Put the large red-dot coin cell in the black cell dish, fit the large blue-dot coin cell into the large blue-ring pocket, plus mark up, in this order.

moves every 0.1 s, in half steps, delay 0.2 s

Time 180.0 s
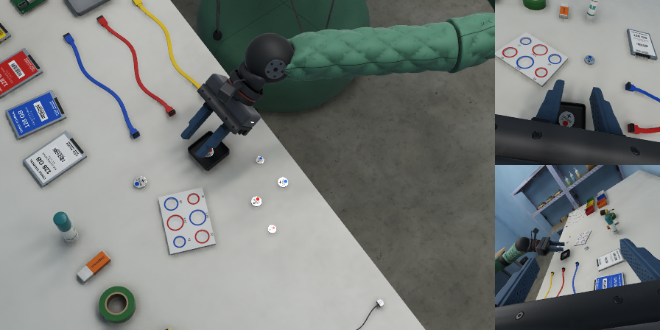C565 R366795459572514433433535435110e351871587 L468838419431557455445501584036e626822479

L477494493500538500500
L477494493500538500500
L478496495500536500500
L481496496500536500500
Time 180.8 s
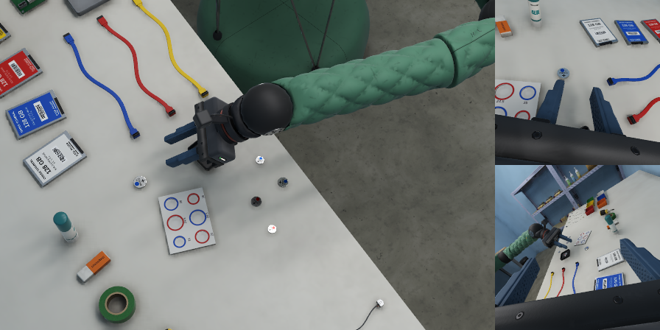C565 R366795459572514433433535435110e351871587 L457837416418558499500501600036e615820475

L482496495500536500500
L482496495499538498500
L483496496499538498500
L482496495500536500500
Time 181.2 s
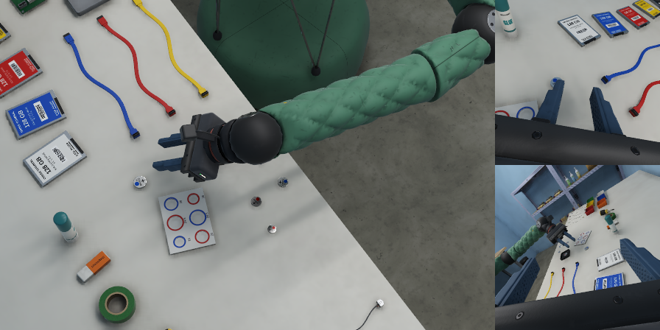C565 R366795460572514433433535435110e351871587 L453837414421558521526501596036e603823472

L481498493500536500500
L481500493499536498500
L480498491499536498500
L478502488499536498500
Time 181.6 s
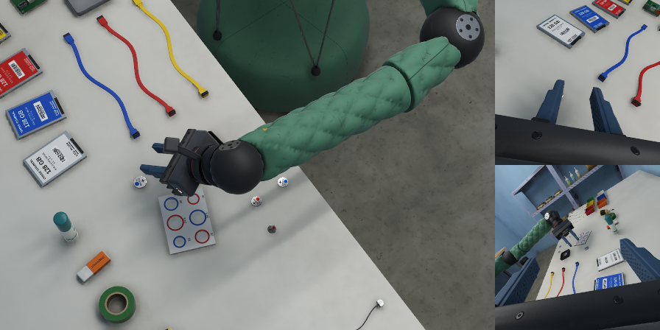C565 R366795459572514433433535435110e351871587 L449838412430558542551500586036e587822470

L477506486500536500500
L479520490500526500500
L486528493499514498500
L495520496
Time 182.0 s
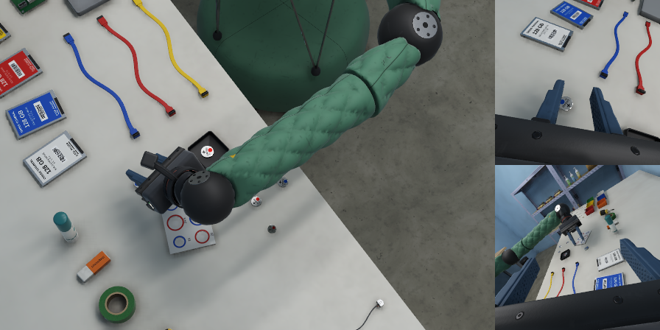C565 R366795459572514433433535435110e351871587 L444840410440558555568500573036e567818470

hold
hold
hold
L499510503
